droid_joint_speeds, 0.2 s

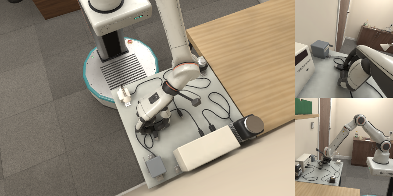R joints -10 44 101 129 -61 5, 697 -71 800, 40 -13 -91, -15 -99 7, 11, tips 25 44 154, 25 90 156, 9 62 106, -14 57 94, -30 56 85. Torso joints 516. Base. Camera 828 -164 1537, -34 17 -92, 45 89 0

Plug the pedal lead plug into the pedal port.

[0.10, -0.10, 0.08, 0.01, 0.33, -0.16, 0.91, 0.000, 0.000, 0.000, 0.000, 0.000, 0.000, 0.000, 0.000, 0.000, 0.000, 0.000, 0.000, 0.000, 0.000, 0.000, 0.000, 0.000, 0.000, 0.00]
